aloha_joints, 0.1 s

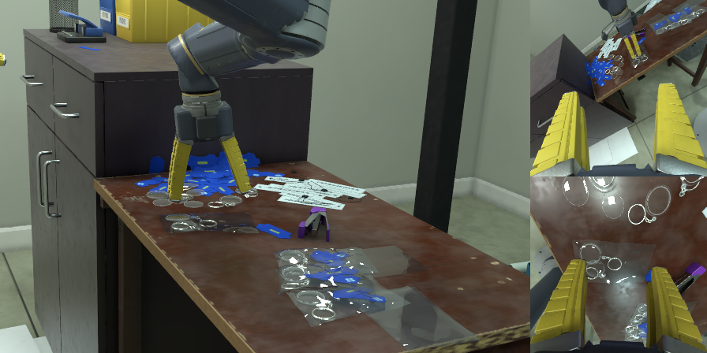R joints 71 6 -97 64 -137 92 -10, 660 6 54, 7 -8 -99, 71 -69 11, 95. L joints 22 82 -59 137 0 -24 -127, 448 288 219, 70 -54 -46, -70 -62 -35, 110. Camera -325 -728 450, 81 51 -28, 55 -84 5
[0.375, 1.430, -1.038, 2.384, -0.008, -0.411, -2.215, 1.00, 1.244, 0.099, -1.684, 1.125, -2.391, 1.602, -0.173, 0.86]

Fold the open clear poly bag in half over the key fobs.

[0.375, 1.430, -1.038, 2.383, -0.009, -0.410, -2.214, 1.00, 1.199, 0.093, -1.623, 1.018, -2.293, 1.556, -0.288, 0.50]
